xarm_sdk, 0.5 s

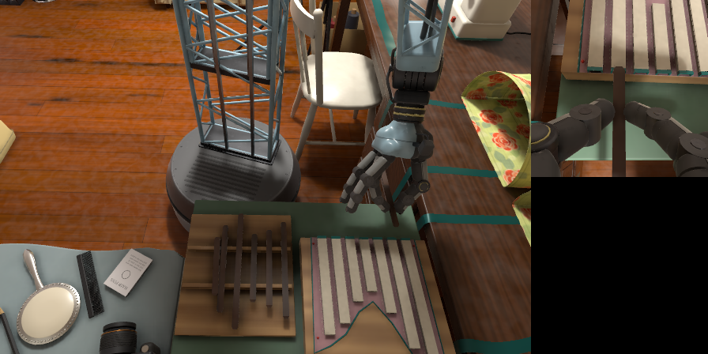R 401 554 80, 63 13 -77, 25 -97 5, 7, tips 0 -17 176, 30 95 176, 0 13 178, -30 95 176. Camera 852 396 706, -56 -16 -81, -30 95 2
arm.set_servo_cartesian([401.0, 553.8, 79.9, 176.4, -39.6, 17.0])
arm.set_gripper_position(38)
arm.move_thumb(0.0, -16.6, 175.7)
arm.move_index(30.3, 94.7, 176.2)
arm.move_middle(0.0, 13.4, 177.8)
arm.move_ring(-30.3, 94.7, 176.2)

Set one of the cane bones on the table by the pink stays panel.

arm.set_servo_cartesian([402.9, 554.0, 47.7, 177.3, -38.5, 15.7])
arm.set_gripper_position(0)
arm.move_thumb(0.0, -8.6, 172.6)
arm.move_index(30.3, 94.5, 176.3)
arm.move_middle(0.0, 0.3, 172.7)
arm.move_ring(-30.3, 94.5, 176.3)
